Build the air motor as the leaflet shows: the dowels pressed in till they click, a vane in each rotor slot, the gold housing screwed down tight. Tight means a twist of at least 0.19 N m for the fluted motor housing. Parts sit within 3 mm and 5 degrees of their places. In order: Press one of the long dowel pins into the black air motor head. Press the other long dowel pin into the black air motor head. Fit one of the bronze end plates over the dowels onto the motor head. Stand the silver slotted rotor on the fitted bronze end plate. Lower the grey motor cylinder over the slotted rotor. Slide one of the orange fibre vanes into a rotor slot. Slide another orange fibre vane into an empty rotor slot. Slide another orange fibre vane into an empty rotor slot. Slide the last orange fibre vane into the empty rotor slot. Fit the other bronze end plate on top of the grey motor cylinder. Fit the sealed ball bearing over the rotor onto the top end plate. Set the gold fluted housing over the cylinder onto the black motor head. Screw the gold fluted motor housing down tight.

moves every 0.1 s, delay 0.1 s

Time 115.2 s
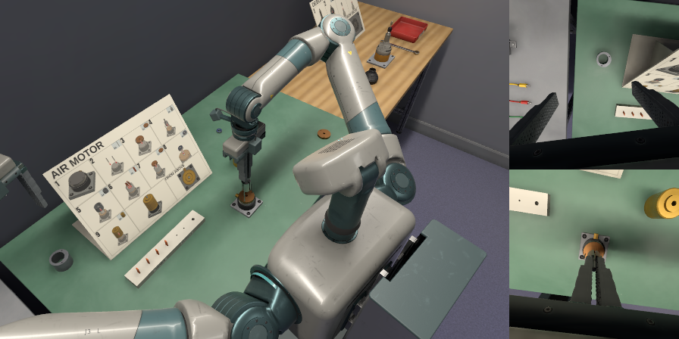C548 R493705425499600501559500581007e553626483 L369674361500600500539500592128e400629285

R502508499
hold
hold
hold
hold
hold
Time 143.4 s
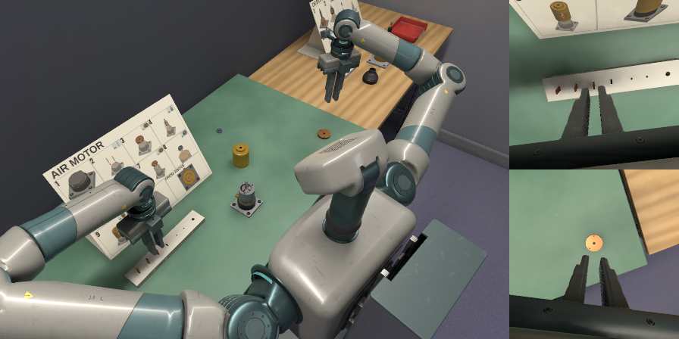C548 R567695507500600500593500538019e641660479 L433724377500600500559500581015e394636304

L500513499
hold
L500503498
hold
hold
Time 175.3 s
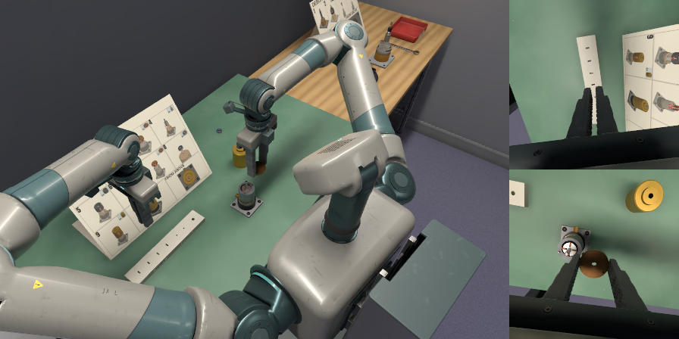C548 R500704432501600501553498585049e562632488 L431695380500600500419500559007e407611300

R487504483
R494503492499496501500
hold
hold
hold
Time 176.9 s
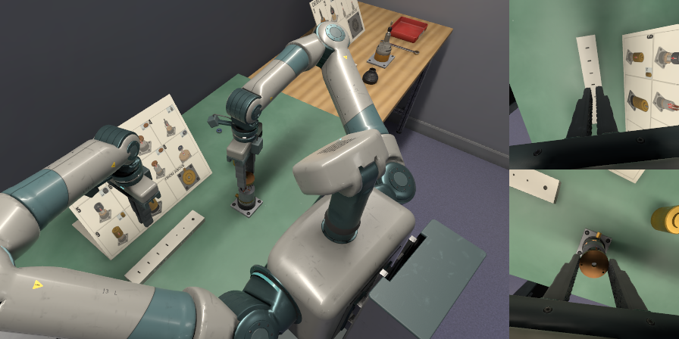C548 R494705424500600500540500592049e551632486 L431695380500600500419500559007e407611300

R502505499
R501504499
R501503499
R501503499
R501504500
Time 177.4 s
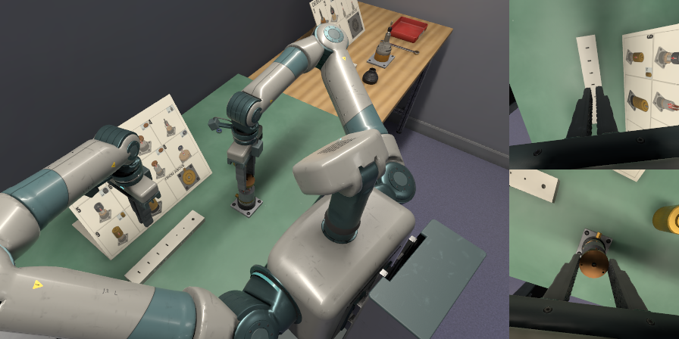C548 R494707424501600500540500592049e551633486 L431695380500600500419500559007e407611300

R501506500
R501507500
R502507499
R502507499
R502507499
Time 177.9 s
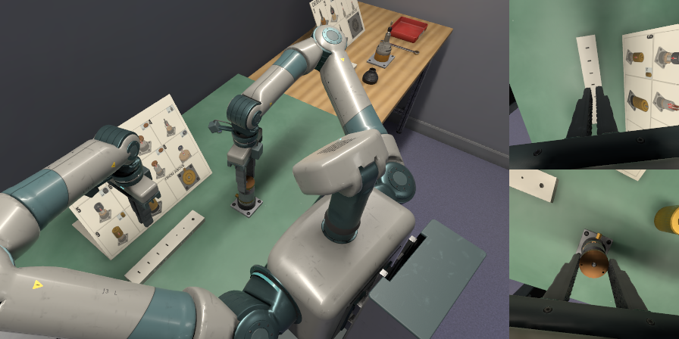C548 R494710424500600500540500592049e550635487 L431695380500600500419500559007e407611300

R501507500
R501506500
R501505500
R501504499
R501504499
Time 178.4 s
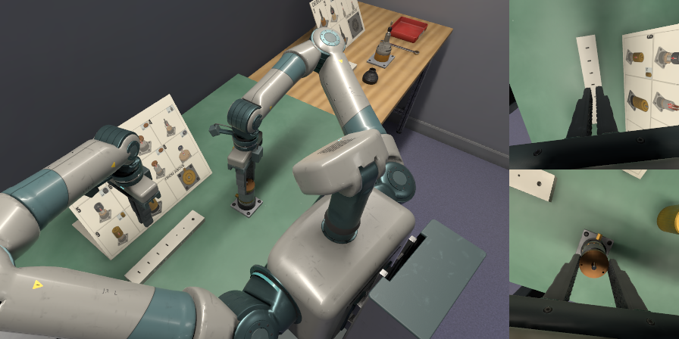C548 R494713424500600500540500592049e550637487 L431695380500600500419500559007e407611300

R501503500
R501503500e500500500
R501503500
hold
R501501499
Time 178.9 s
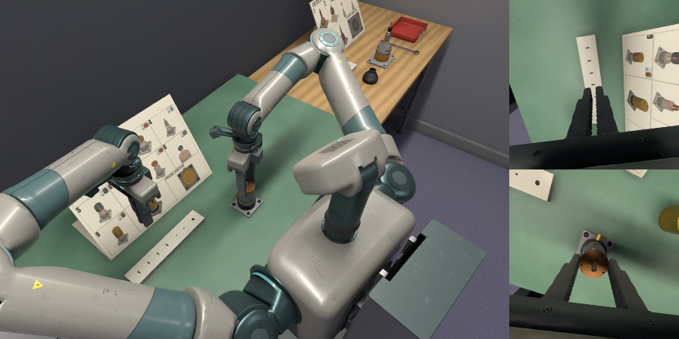C548 R494715424501600500540500592049e549637487 L431695380500600500419500559007e407611300

hold
hold
hold
R501500500500500500510
hold
hold
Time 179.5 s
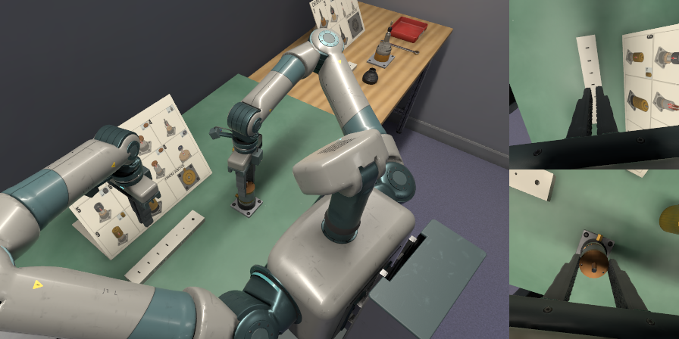C548 R494715424500600500540500592059e549637487 L431695380500600500419500559007e407611300

hold
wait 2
R502493499
R502486499
R501474499
R500465503500501500500
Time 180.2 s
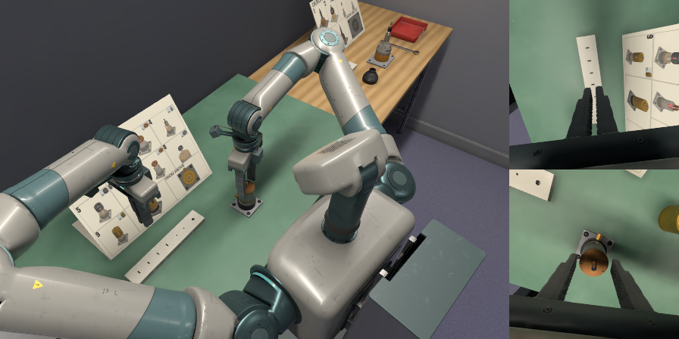C548 R494713424501600500540500592059e549637487 L431695380500600500419500559007e407611300

R495464520500504500500e517487499
R489470541500508500479e523495504
R482486562500512500500e526507510
R479502575500516500500e523518513
R477515581500519500500e518524513
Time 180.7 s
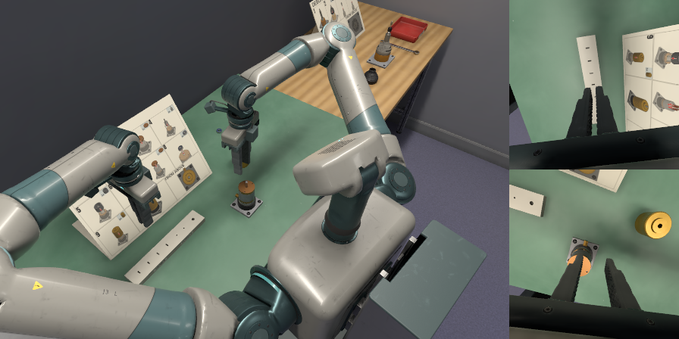C548 R490702437501600500548500588038e556633487 L431695380500600500419500559007e407611300

R476522583501521500500e512526512
R476524584502523501500e507525510
R476525585502524501500e501523508
R476526585502524501500e496522506
R475526585501524501500e489522504
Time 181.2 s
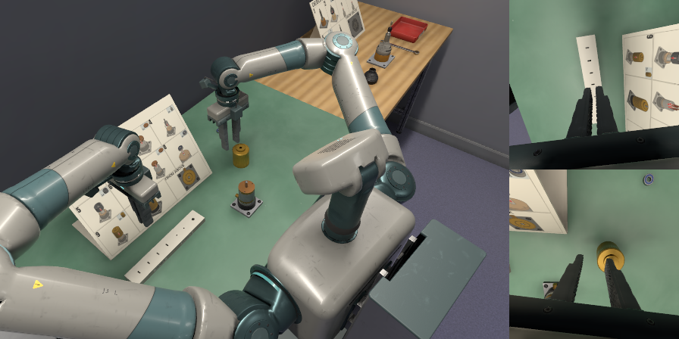C548 R480711469501600499571500570038e561642492 L431695380500600500419500559007e407611300

R475527585501523501500e482521502
R475527583502521501500e477523501
R478528577502518501500e474524500
R481529566502515501500e474522498
R487527548502510501500e478519498
